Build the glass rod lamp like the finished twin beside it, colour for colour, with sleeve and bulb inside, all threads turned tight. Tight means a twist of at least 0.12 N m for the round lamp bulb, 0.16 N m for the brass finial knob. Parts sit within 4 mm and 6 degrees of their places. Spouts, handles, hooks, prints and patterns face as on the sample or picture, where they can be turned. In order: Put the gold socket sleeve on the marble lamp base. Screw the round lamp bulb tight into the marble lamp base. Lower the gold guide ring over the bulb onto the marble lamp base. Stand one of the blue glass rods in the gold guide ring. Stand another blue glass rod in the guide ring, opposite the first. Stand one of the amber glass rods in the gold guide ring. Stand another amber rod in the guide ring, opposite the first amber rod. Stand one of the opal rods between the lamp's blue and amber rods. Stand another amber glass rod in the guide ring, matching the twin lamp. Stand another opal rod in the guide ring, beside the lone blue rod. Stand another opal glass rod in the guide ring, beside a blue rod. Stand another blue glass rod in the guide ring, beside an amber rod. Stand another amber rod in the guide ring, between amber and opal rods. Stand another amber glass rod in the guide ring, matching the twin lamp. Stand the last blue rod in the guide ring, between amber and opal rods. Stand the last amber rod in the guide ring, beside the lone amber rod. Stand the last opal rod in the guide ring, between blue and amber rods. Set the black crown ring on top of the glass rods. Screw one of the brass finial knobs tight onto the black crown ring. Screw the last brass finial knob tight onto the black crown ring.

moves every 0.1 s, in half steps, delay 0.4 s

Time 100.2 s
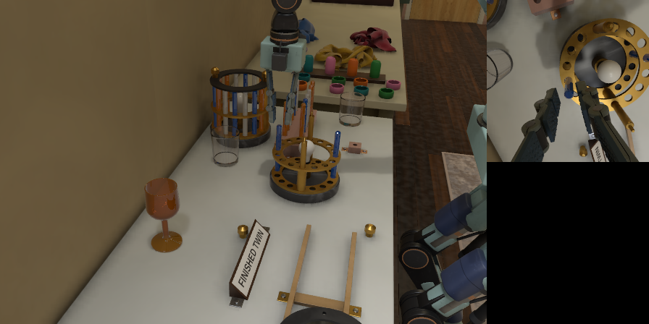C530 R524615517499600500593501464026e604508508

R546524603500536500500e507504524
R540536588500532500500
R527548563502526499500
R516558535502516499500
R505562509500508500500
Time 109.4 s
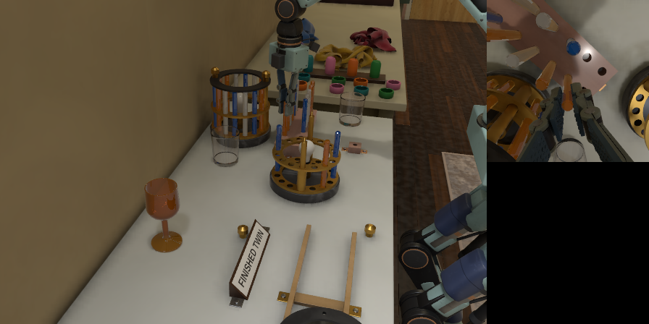C530 R529634558500600499565499424012e597519524

R499422450500508500500
R499424419500510500500
R499430396500512500500
R499440387499514498500
R497456393499514498500
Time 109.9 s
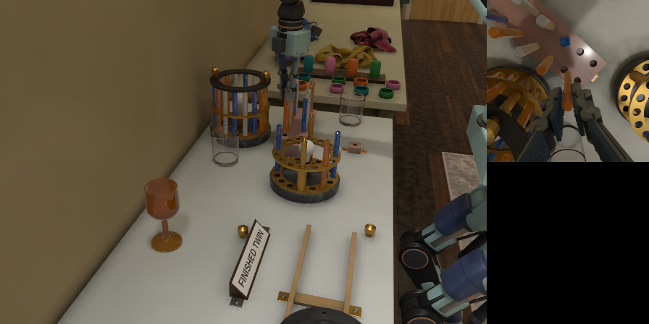C530 R529617550499600499562500421012e602512519

R499478408499512498500
R499500436499508498500
R499520470499504498500
R498526492498502501500
hold
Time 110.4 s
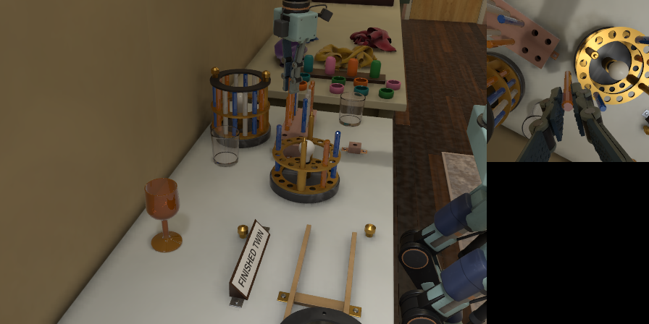C530 R529605524500600500553500415012e610504506

hold
hold
hold
R500514500
R500528500
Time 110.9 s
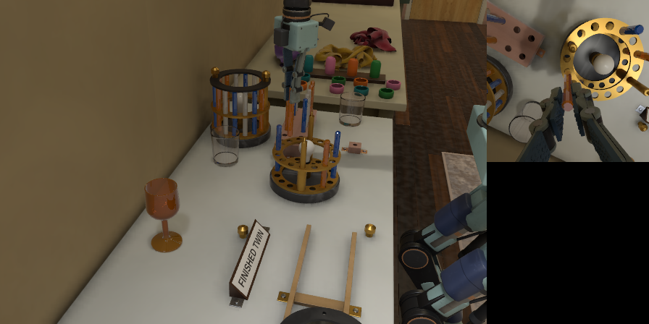C530 R529608520500600499551500414012e609504505

R500538500
R500540500
R502546499
R500550500
R500548500
R500544500
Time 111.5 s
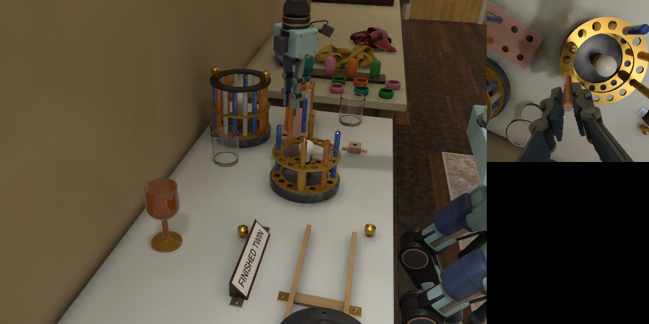C530 R529616521500600499551500414012e606506505

R500534500
R500522500
R500512500
hold
hold
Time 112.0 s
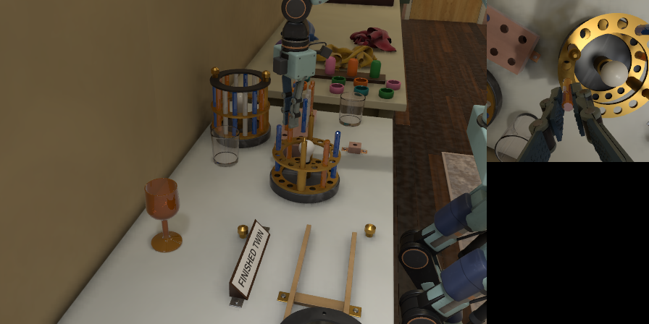C530 R529628520500600499551499414012e601510506

R500502500499500498513
hold
hold
hold
R500484500
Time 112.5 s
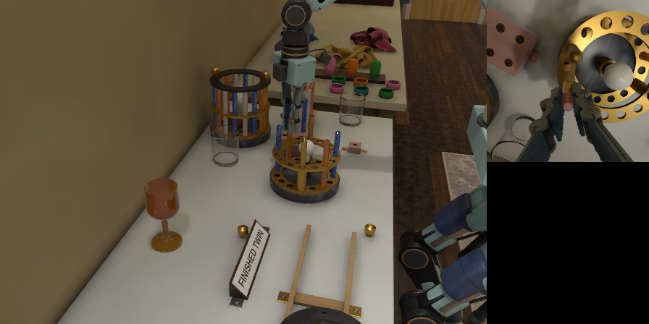C530 R529629520500600499551500414012e601510507

R500458500
R502436503
R505428513500498500500
R514438540500494500500
R525454578500492500500
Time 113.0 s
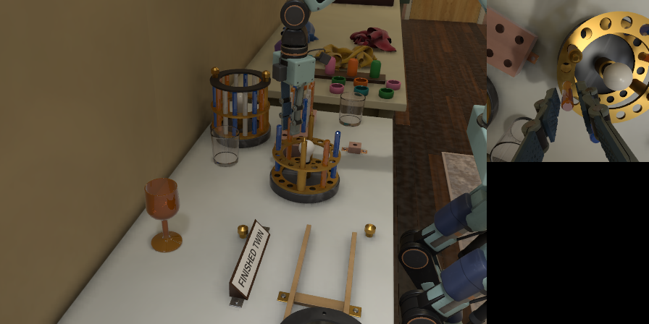C530 R529627520500600499551499414026e602509506

R534476605500492500500
R539494618500490500500
R540510620502488499500
R540522620502490499500
R538534612500490500500
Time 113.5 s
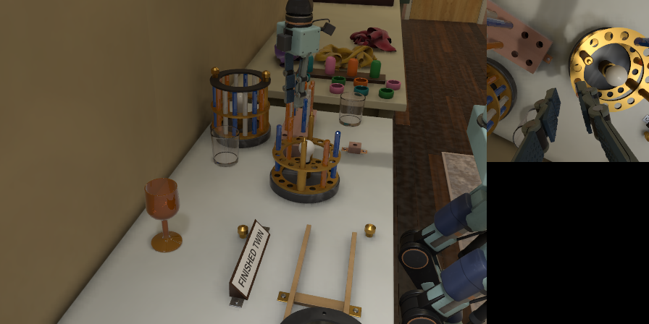C530 R534611536500600499556499417026e610505511

R534546603500490500500e487522545
R526556575502492499500
R513562541
R505562516503498501500
R501560502
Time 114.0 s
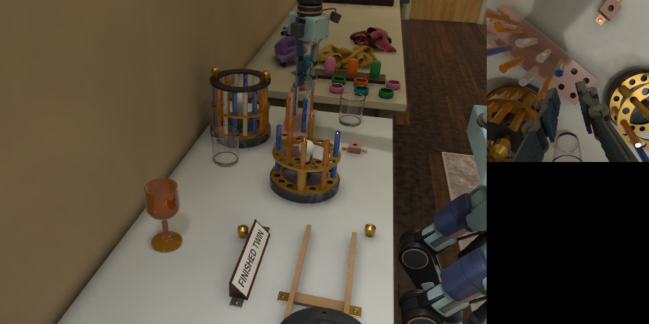C530 R544618567500600499564499423026e610509524

R501544497
R499520498
R500502500
hold
hold
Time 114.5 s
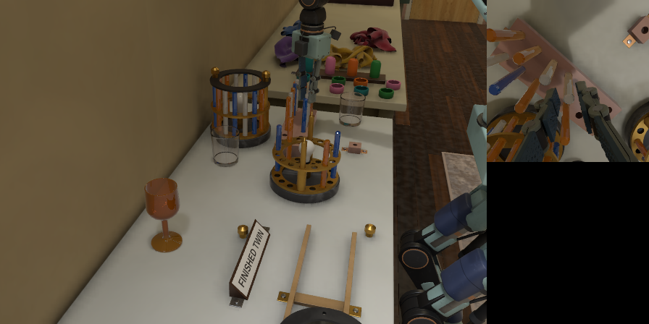C530 R546634573500600499566500424026e605514529

hold
R500500500500500500474
hold
hold
hold
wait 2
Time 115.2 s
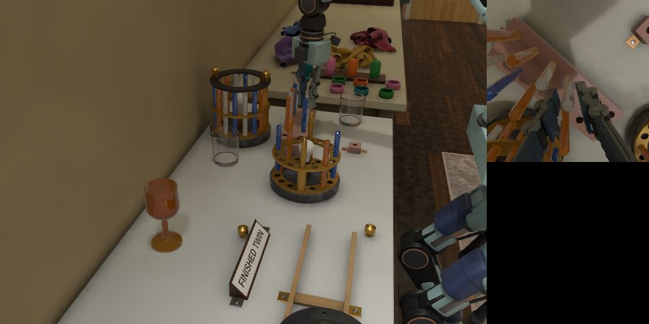C530 R546634573500600500566500424024e605514529

R500496500
R500476500
R500452500
R499430498
R500414496500498500500
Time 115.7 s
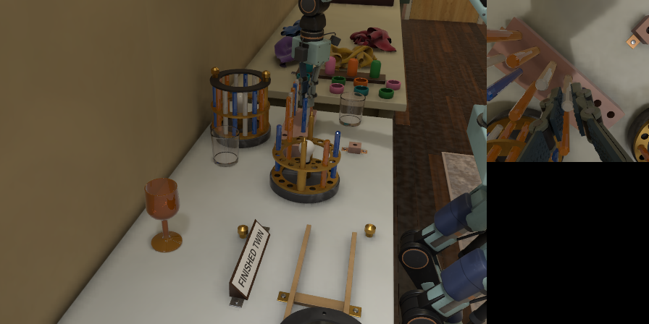C530 R546634573500600500566500424013e605514529

R501396490499496498500
R501382481499494498500
R502380468500494500500
R504386456500494500500
R505392441499494498500
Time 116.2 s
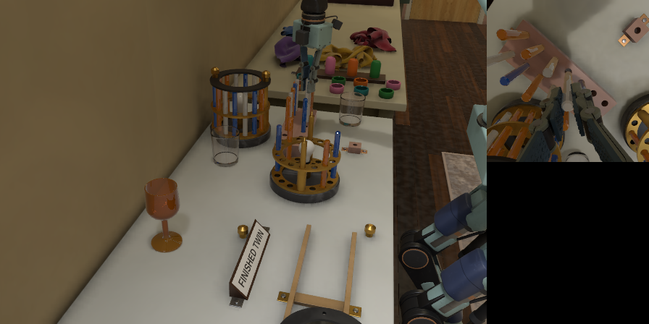C530 R546614572500600500567500425012e611508525

R506402427499494498500
R508420410499494498500
R508438395497494499500
R507462385497494499500
R509482381500494500500
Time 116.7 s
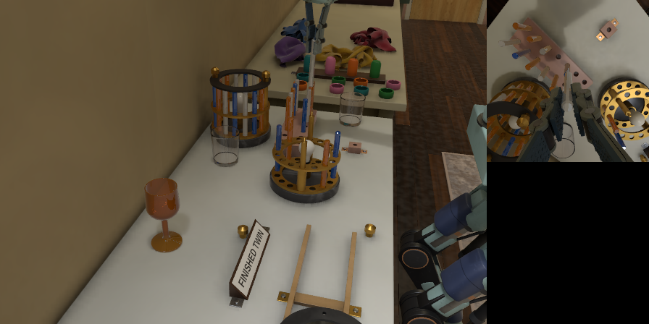C530 R547584558500600500571500430012e623499514

R510504378500494500500
R511522380499494498500
R508542387497494499500
R507558394497494499500
R507574405498494501500
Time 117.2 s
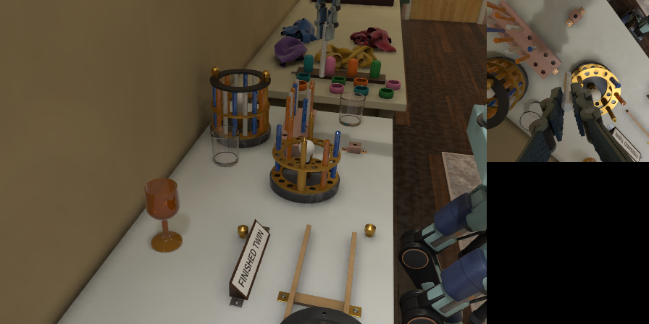C530 R549574530499600501574501433012e635493503

R505588418500494500500
R504594440498494501500
R504590463498496501500
R503568485498498501500
R500546496
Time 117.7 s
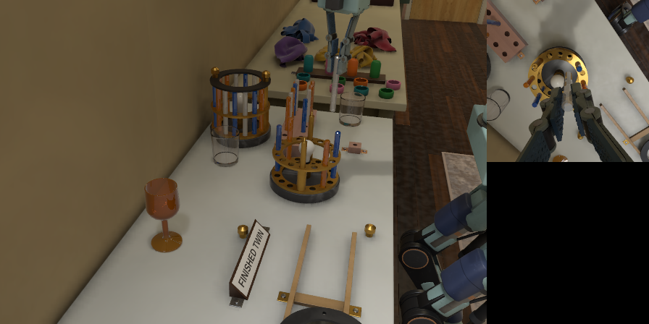C530 R552589501500600500578500438012e635493498

R500522500
hold
hold
hold
R498514501502500499500
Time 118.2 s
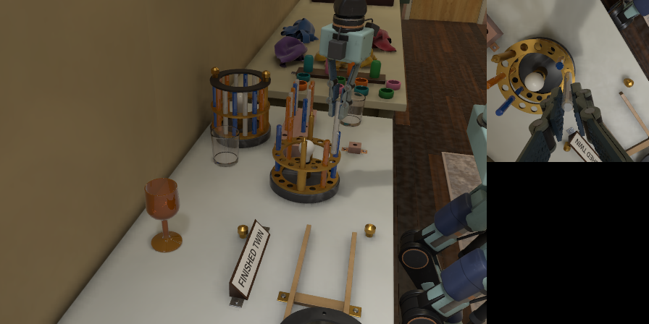C530 R553608494500600500580500440012e629495499

R498528501
R498538501
R500538500
R502544499
R500548500
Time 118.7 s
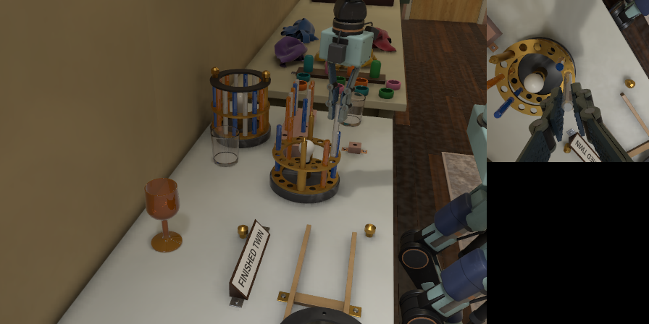C530 R552612494500600500580500440012e627495499

R500548500
R500544500
R500534500
R500522500
R501512502
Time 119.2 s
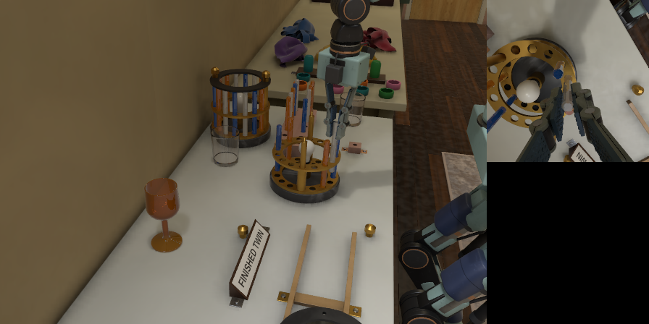C530 R552624494500600500580500440012e620498500

hold
hold
hold
R502500499500500500513
hold
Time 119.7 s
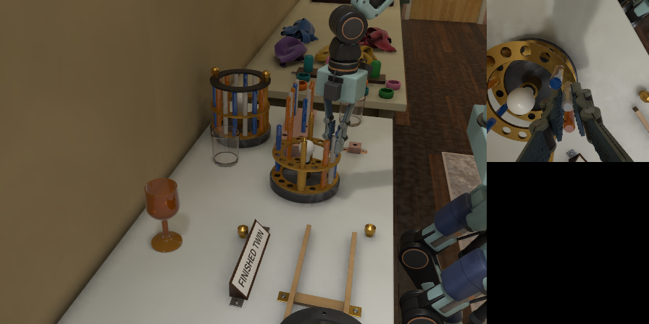C530 R552629494500600500580500440012e617499500

hold
hold
R500496500
R500474500
R498450501
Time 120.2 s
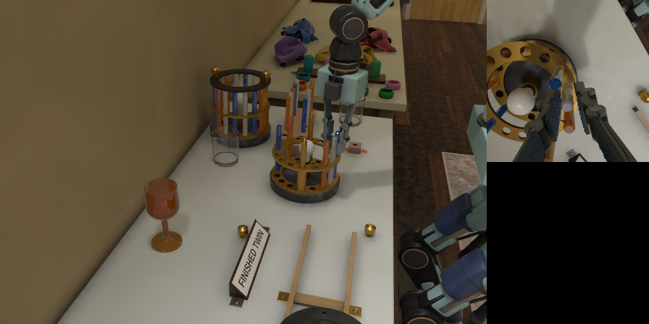C530 R553629494500600500580500440026e617499500

R497436506
R495436519500502500500
R485446550500504500500
R475458584500508500500
R468474604499508498500
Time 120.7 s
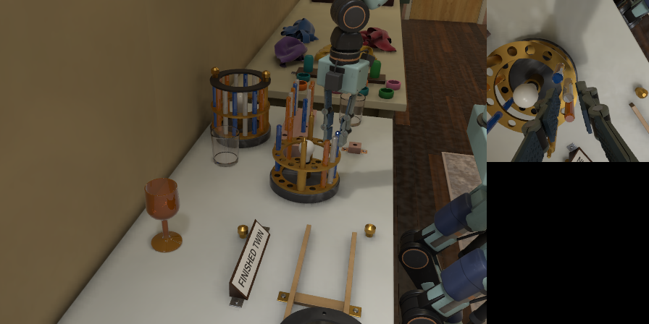C530 R552618495500600500580500439026e623497500

R467486614499508498500
R466498617500510500500
R466504617501510502500
R466510617501510502500
R468514616500510500500
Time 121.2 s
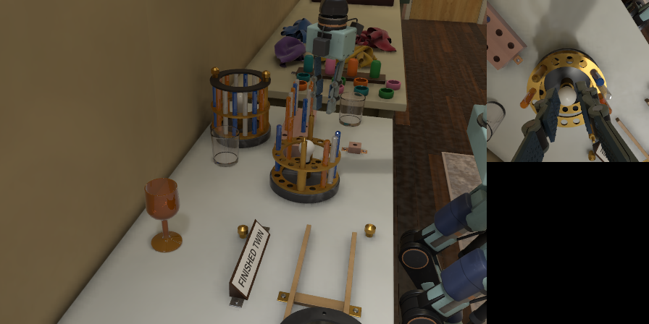C530 R546610517500600499576499435026e622498505

R467522614500508500500
R468530611503508501500
R471542598503508501500
R477552580501508502500
R484562549
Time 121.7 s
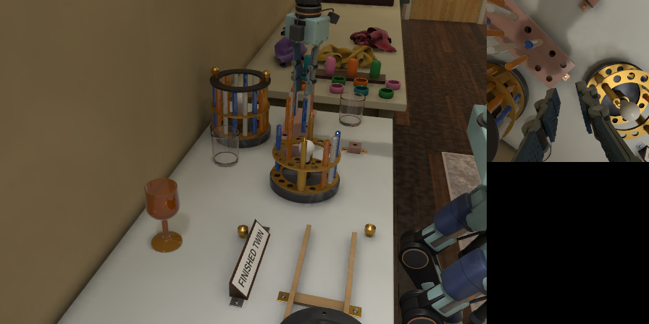C530 R536613549500600498570499428026e610506519

R494564517
R498558501
R499548498
R499530498
hold
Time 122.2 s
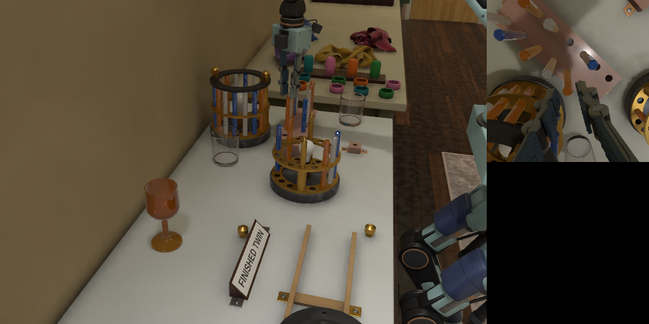C530 R531629567500600499566499425026e600518530

hold
hold
R500500500500502500474
hold
R500500500500500500500
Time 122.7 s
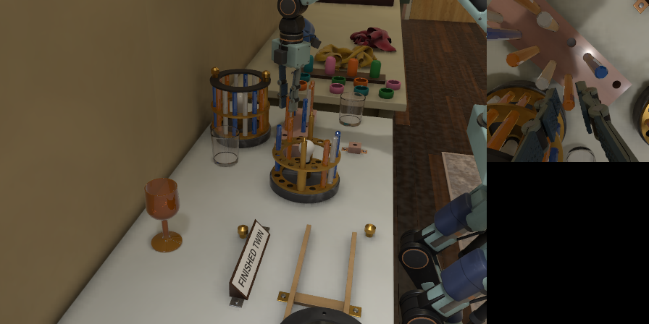C530 R531635567500600499566500425026e598520531

hold
hold
hold
R500496500
R500476500
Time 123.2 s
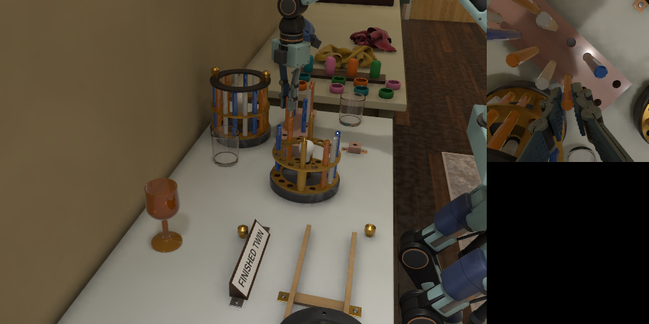C530 R531635567500600499565500424013e598520531

R500452500500502500500
R500426496500510500500
R499412487500520500500
R498398469500530500500
R497394446500538500500
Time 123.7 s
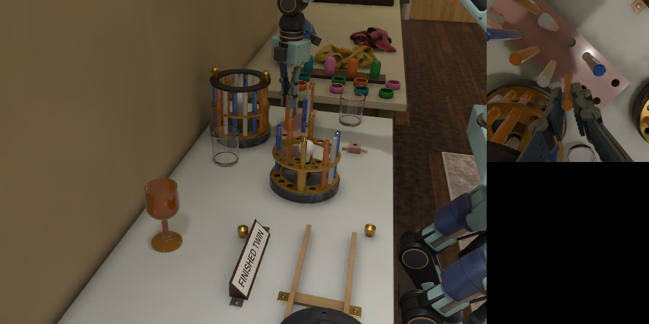C530 R531629567500600499565500424012e600518530

R496402421499544498500
R494418406499548498500
R493436397499550498500
R494446387499552498500
R493460381499552498500
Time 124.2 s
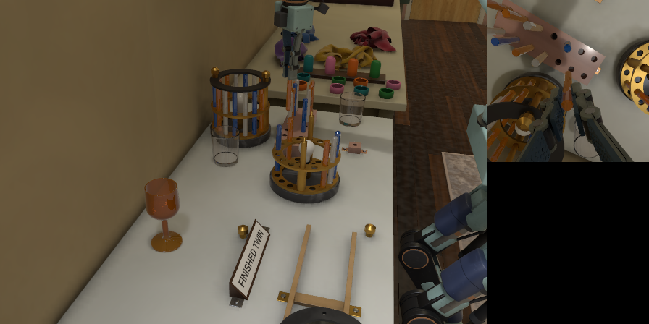C530 R531603555499600499539500408012e607508519

R491474378500552500500
R490490376500552500500
R493502377498550501500
R493524381497548499500
R493542388497546499500e488506456
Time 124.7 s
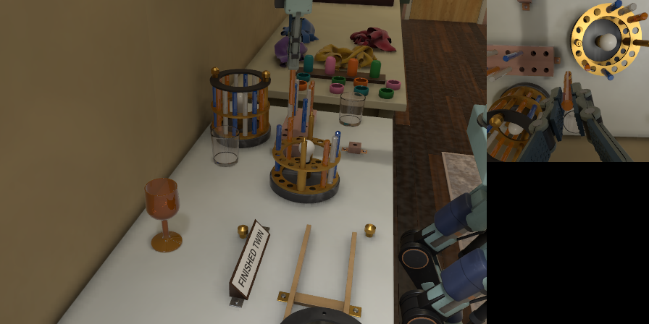C530 R529589521500600500487500401012e613502504

R493564413498542501500
R497574444500536500500
R499562475500524500500
R498546492498514501500
R500522500
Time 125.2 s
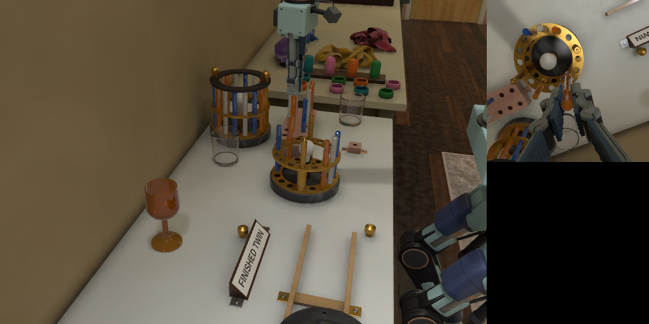C530 R527598494500600500450500413012e612502493

hold
hold
hold
R500512500502500499500
R498528501
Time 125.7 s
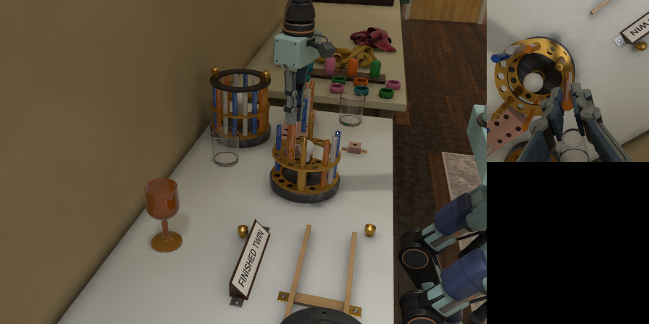C530 R527609491500600499440499420012e608504491

R498538501
R500540500
R502544499
R502550499
R500548500
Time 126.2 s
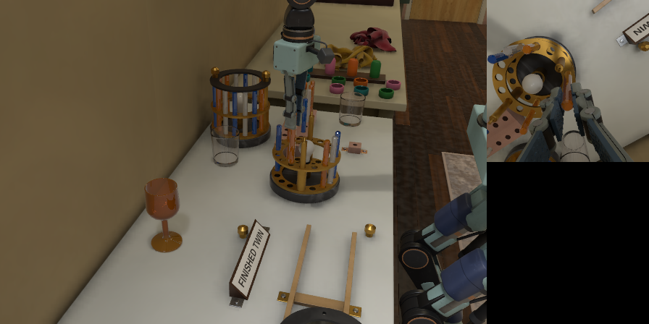C530 R527614491501600500440500420012e606506490

R500544500
R500534500
R500524500
R500510500
hold
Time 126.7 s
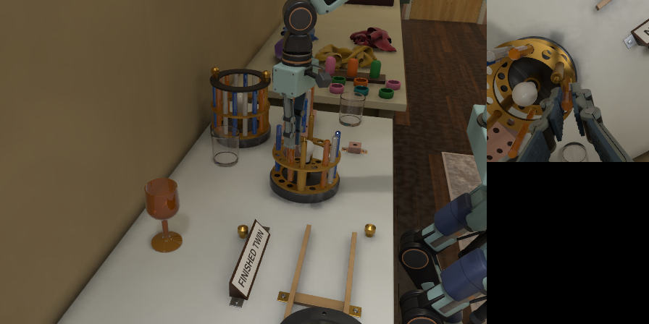C530 R527627491501600500440500420012e601509490

hold
R502500499500500500513
hold
hold
hold
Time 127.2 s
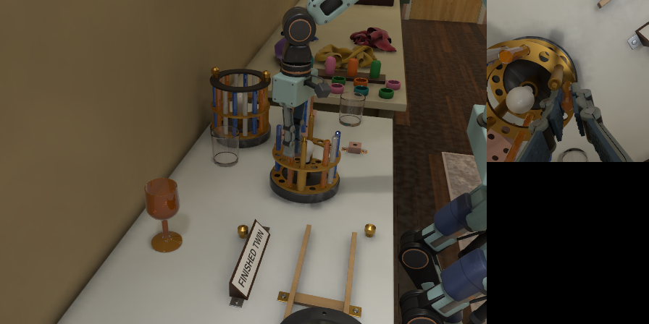C530 R527630491501600500440500420013e600510490

R500496500
R500472500
R498446501
R500434512500506500500
R503442529500512500500
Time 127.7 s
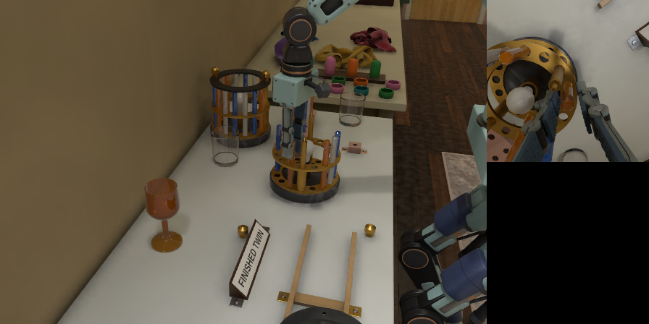C530 R527629490501600500440500420026e600510490

R506456566500518500500
R507468600500522500500
R509480622499526498500
R510488628499530498500
R513496629500532500500
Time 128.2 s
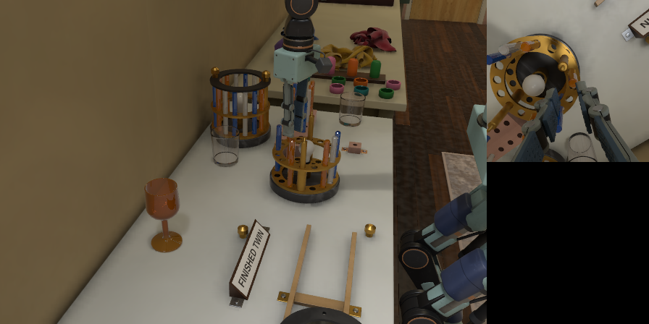C530 R528614501500600500432500427026e607505492

R512500632501532502500
R511506630500532500500
R510512628502532499500
R510516628503530501500
R511522626501528502500
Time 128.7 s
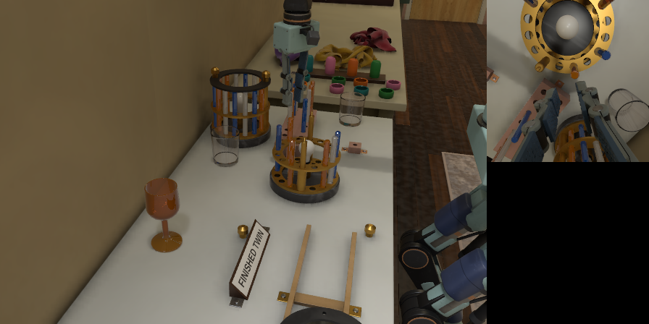C530 R531612536500600499414499449026e606506504

R511534618500526500500
R508548602500524500500
R504558562503518501500
R503564529503510501500
R500560504501504502500
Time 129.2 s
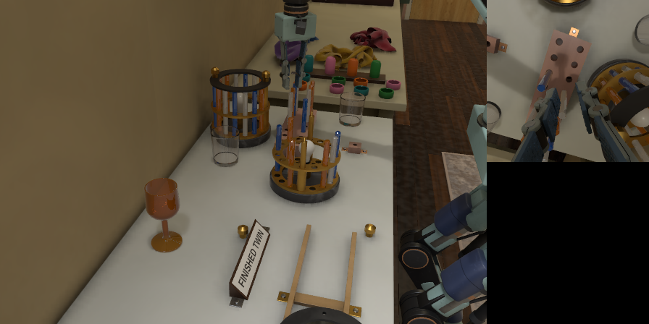C530 R533617567500600499404500472026e598515518

R499554498
R499532498
hold
hold
hold
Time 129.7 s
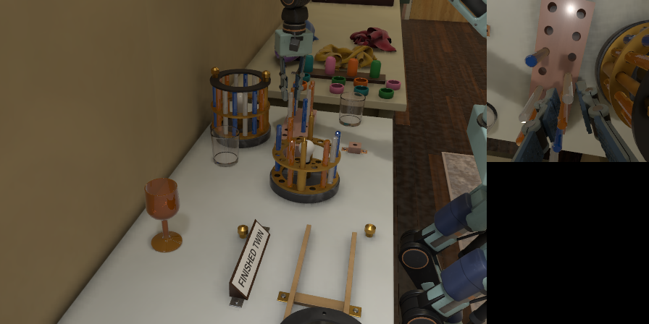C530 R534633576500600499402500481026e593523525

R500500500500500500474
hold
hold
hold
hold
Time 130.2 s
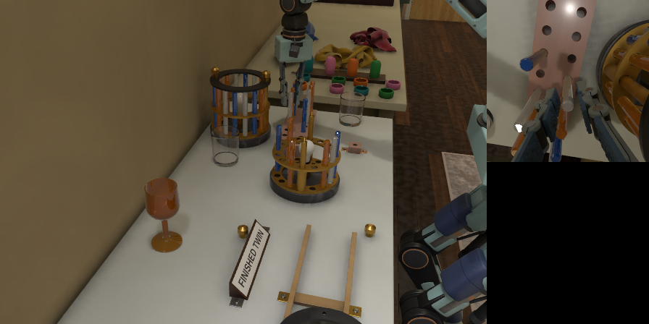C530 R534635576500600499402500481021e592523525

hold
R500496500
R500476500
R499452498
R498434485
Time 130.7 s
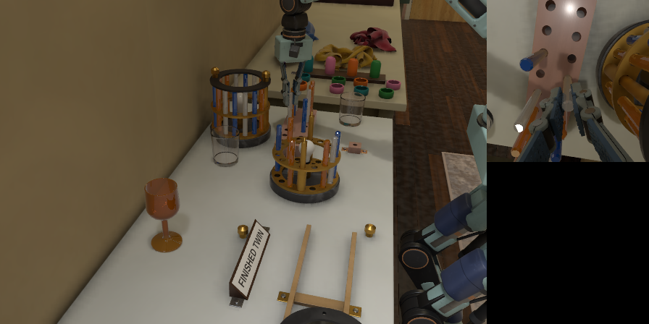C530 R534635576500600499402500481013e592523525

R495426468
R489418442500502500500
R483414420
R482416406
R482420402499502498500
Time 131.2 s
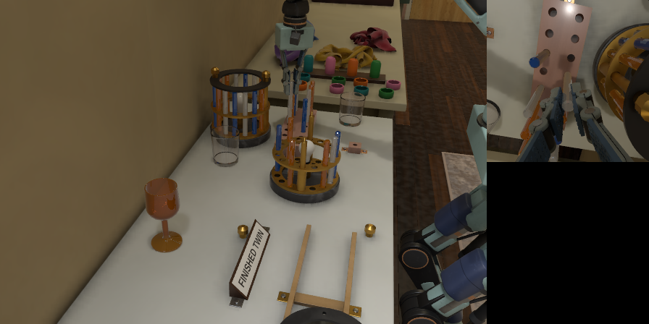C530 R533619571499600499402499481012e596517521

R481428400
R478432395
R479440389499502498500
R478450388
R477464381498502501500
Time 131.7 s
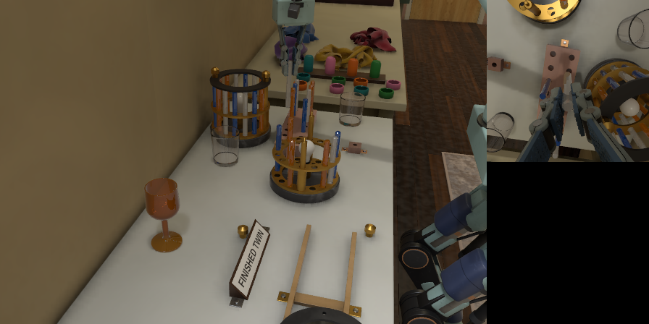C530 R529599548500600500401500483012e604508507

R477484381498502501500
R481516395
R482548418
R488576444497502499500
R493586469
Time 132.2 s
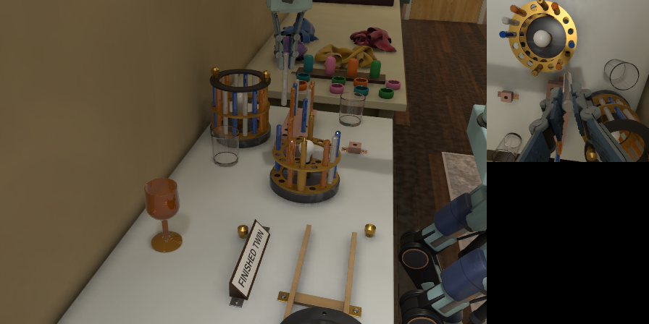C530 R522588513500600500401500485012e608504496

R497572488
R501546497
R500522500501500502500
hold
hold
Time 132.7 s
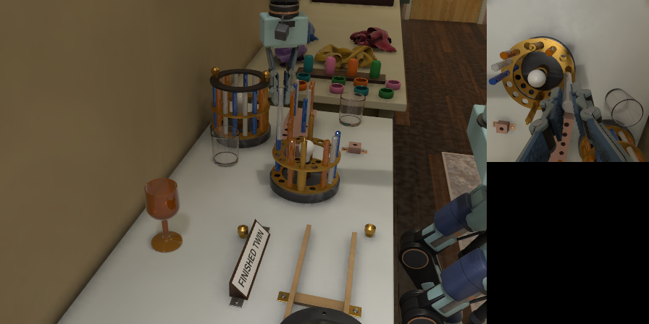C530 R520606502501600499401501486012e603508491

hold
hold
R500514500
R501528502
R501538502
R500540500
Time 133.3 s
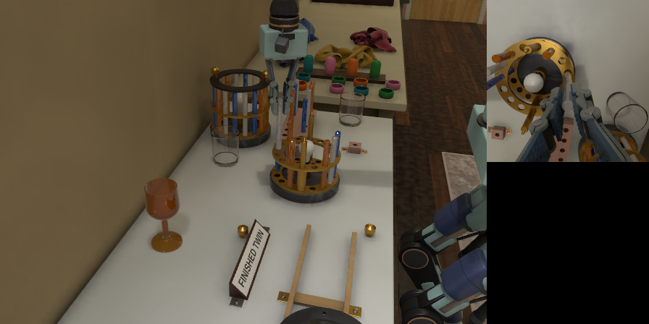C530 R520609502500600499401500486012e602508491

R499544498
R501548497
R502550499
R500544500
R500534500
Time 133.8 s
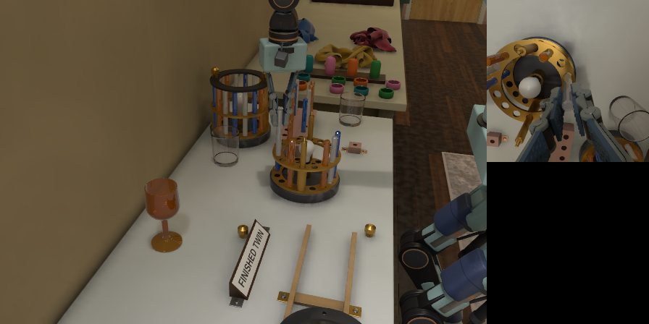C530 R520620502500600499401500486012e599511491

R500524500
R500510500
hold
hold
R500500500500500500513
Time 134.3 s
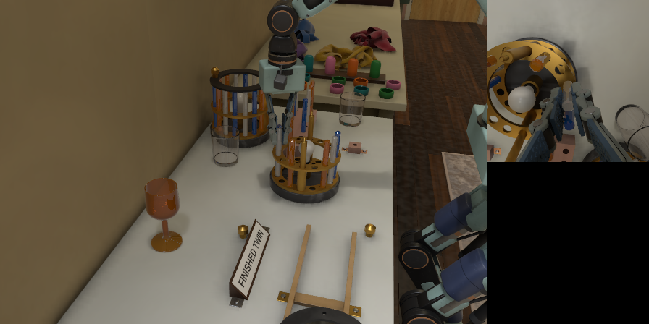C530 R520629502500600499401500486012e595514490

hold
hold
hold
hold
hold
R500484500
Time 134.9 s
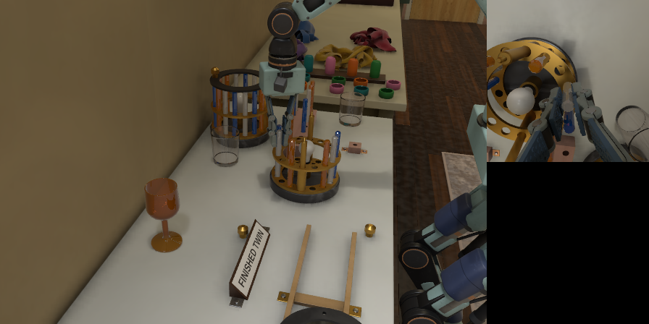C530 R520630502500600499401500486026e595514490

R500458500
R503440505
R506438515
R514448540
R527460577
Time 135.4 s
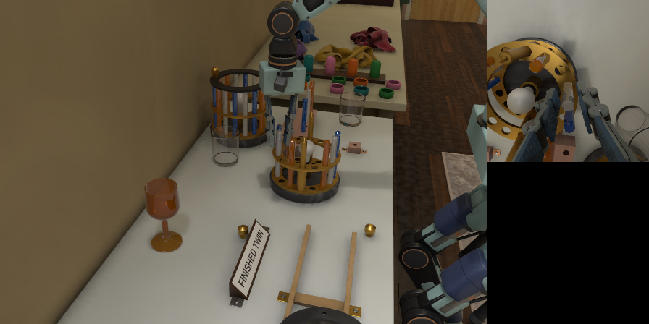C530 R520627502500600499401500486026e597513491

R538472608500498500500
R542484619
R544494623500498500500
R546498622
R546502622502498499500
